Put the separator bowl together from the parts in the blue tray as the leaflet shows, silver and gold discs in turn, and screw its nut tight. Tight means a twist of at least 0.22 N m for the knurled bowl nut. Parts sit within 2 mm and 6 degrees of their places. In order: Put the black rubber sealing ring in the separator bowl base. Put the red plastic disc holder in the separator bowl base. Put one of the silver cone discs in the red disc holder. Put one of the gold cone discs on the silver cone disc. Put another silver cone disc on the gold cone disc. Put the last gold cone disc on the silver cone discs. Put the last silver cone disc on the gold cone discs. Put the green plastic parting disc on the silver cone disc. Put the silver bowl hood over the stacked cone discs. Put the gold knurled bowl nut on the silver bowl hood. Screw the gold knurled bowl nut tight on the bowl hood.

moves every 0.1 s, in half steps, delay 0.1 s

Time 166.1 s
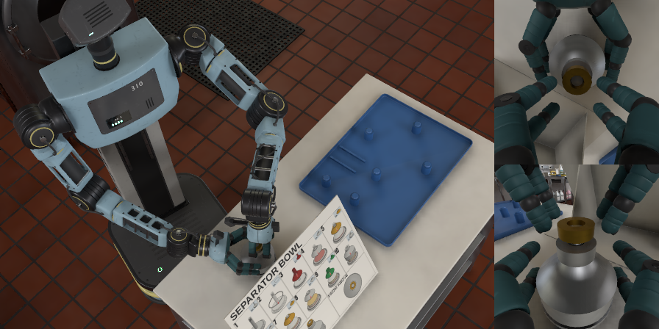C556 R471893440598517490490500401084t519450631i519550631m481552631r481447631e352872485 L476880440500600500506500600045t519531631i519470631m481470631r481530631e483831516

L491500522500360500500
L487500520500360500500
L483500518500360500500
L479498516500360500500e488524504
L478498511500360500500e484524499
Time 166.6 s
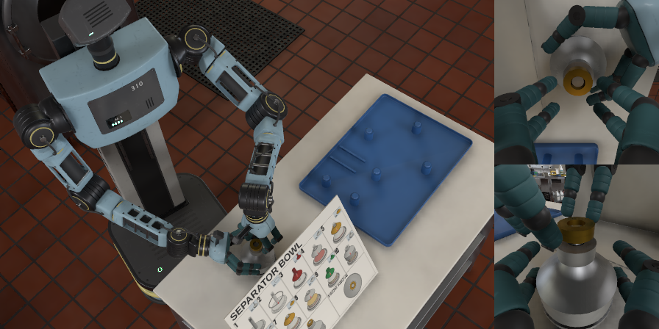C556 R471893441598517490490500401084t519450631i519550631m481552631r481447631e352872485 L474880444500600499419500559045t519531631i519470631m481470631r481530631e482837519

L476498508501360502500e479524496
L474500502501360502500e474524492
L476498498500360500500
L477500492502360499500
L480498490502360499500
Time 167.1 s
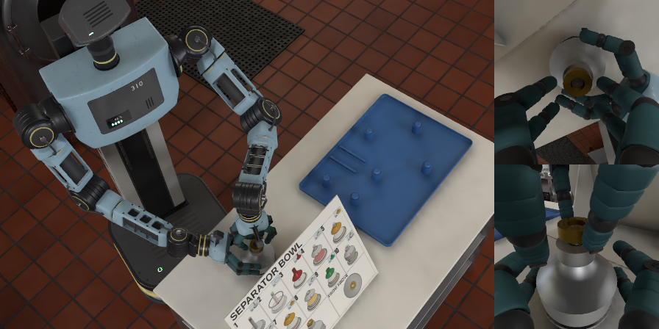C556 R471893441598517490490500401084t519450631i519550631m481552631r481447631e352872485 L470880445500600500407499464045t519531631i519470631m481470631r481530631e478843519

L483500490500384500500
L488500494500428500500
hold
hold
L498498501
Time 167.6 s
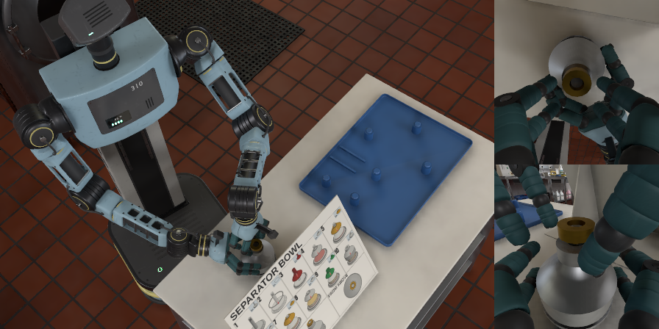C556 R471893441598517490490500401084t519450631i519550631m481552631r481447631e352872485 L467880443499600500445500417045t519531631i519470631m481470631r481530631e472846516

hold
Lt500495500i500506500m500505500r500494500
Lt500497500i500504500m500504500r500496500
L497498502t500488497i500519495m500519495r500481495
Lt500496500i500505500m500504500r500495500
Lt500497501i500504501m500503501r500496501
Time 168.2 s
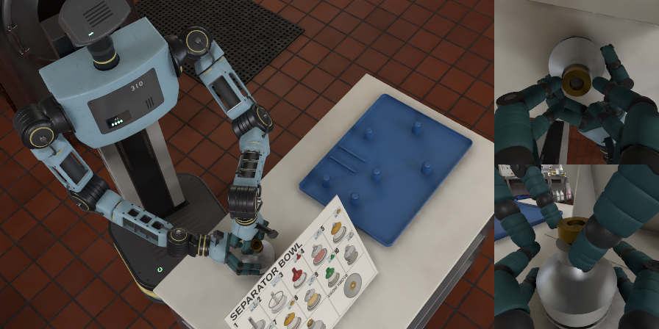C556 R471893441598517490490500401084t519450631i519550631m481552631r481447631e352872485 L467880443499600500445500417029t519523629i519478630m481480629r481520629e472846516

Lt500497500i500507499m500503500r500496500
Lt500485495i500525490m500522491r500478491
Lt500475488i500539477m500536479r500465478
Lt500474487i500540475m500532479r500468478
Lt500474488i500539477m500522486r500478486
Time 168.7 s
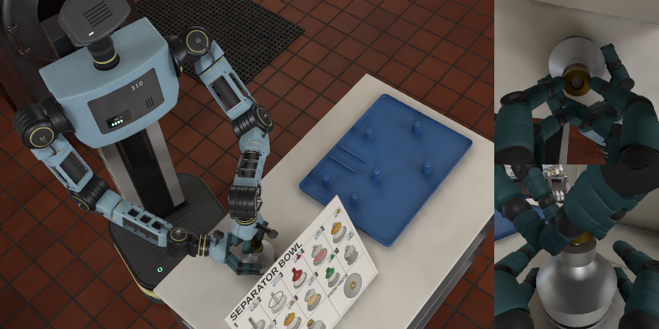C556 R471893441598517490490500401084t519450631i519550631m481552631r481447631e352872485 L467880443499600500445500417025t519521629i519480630m481494625r481505625e472846516

Lt500477490i500537480m500519489r500481489
Lt500478491i500535481m500518490r500483490
L498498501499506498500t500479492i500534483m500517491r500484491
L502500506499544498500t500480493i500532484m500515492r500485492
L508500511499586498500t500481494i500531486m500514493r500486493
L512500513500618500500t500482494i500530486m500512493r500487493e536480515
L517500512500634500500t500483494i500528488m500511494r500489494e538474514
